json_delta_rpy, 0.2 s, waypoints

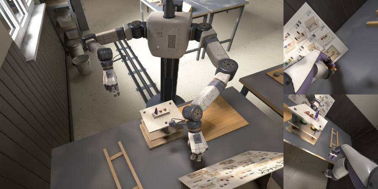R 540 -230 203, 0 0 -100, 88 48 0, 40, tips 15 19 124, 24 74 125, 6 74 125, -10 40 66, -21 39 59. L 770 248 67, 6 3 -100, -91 -41 -7, 0, tips 15 -40 124, 24 -55 125, 6 -55 125, -10 -42 57, -22 -41 52. Base. Camera 1163 162 878, -66 -25 -71, -27 96 -8

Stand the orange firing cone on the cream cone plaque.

{"right": {"position": {"x": -0.2, "y": 0.0, "z": 0.2}, "thumb": {"thumb_x": 0.0, "thumb_y": -0.1, "thumb_z": 0.0}, "middle": {"middle_x": 0.0, "middle_y": 0.4, "middle_z": 0.0}, "ring": {"ring_x": -0.1, "ring_y": -0.1, "ring_z": -0.1}, "little": {"little_x": -0.2, "little_y": 0.1, "little_z": -0.6}}, "left": {"position": {"x": 0.0, "y": -0.1, "z": 56.0}, "rotation": {"roll": -0.5, "pitch": 0.1, "yaw": 0.0}, "thumb": {"thumb_x": 1.4, "thumb_y": -9.9, "thumb_z": -4.2}, "index": {"index_x": -1.7, "index_y": 5.8, "index_z": -1.8}, "middle": {"middle_x": -0.1, "middle_y": 4.3, "middle_z": -1.9}, "ring": {"ring_x": 0.0, "ring_y": -0.7, "ring_z": -1.4}, "little": {"little_x": 0.4, "little_y": 0.1, "little_z": 0.2}}}
